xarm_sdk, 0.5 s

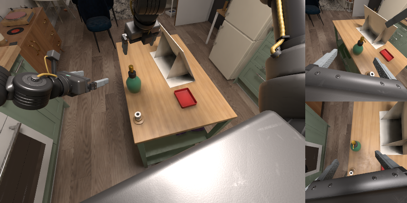R 586 -176 350, 45 6 -89, 13 -99 0, 110. L 555 34 288, 59 -62 -53, -72 -70 2, 110. Base. Head -24 55. Camera 117 -29 651, 53 -24 -82, -41 -91 0
right.set_servo_cartesian([585.7, -176.5, 350.2, 179.8, -26.9, 7.5])
right.set_gripper_position(850)
left.set_servo_cartesian([555.2, 34.0, 288.2, 178.0, -58.1, -44.0])
left.set_gripper_position(850)
base.move(0.0, 0.0, 0.0)
head.move(-24.2, 54.7)

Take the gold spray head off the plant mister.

right.set_servo_cartesian([661.4, -155.4, 309.9, 180.1, -23.9, 9.0])
left.set_servo_cartesian([594.9, -20.7, 182.2, 176.8, -68.9, -48.8])
base.move(0.2, 0.0, 0.0)
